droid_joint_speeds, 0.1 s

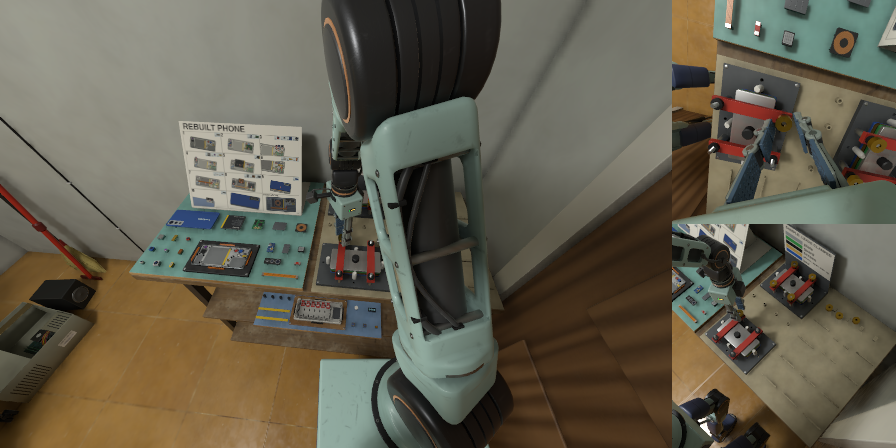R joints -34 26 -22 115 14 42 69, 448 115 73, 0 0 -100, 91 40 0, 35. Torso joints 369. Base. Head 0 49. Camera -2 135 639, 66 0 -75, 0 -100 0

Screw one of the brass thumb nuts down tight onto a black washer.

[0.44, -0.06, 0.53, 0.01, -0.35, -0.04, -1.93, 0.74, 0.000, 0.000, 0.000, 0.00, 0.00, 0.00]
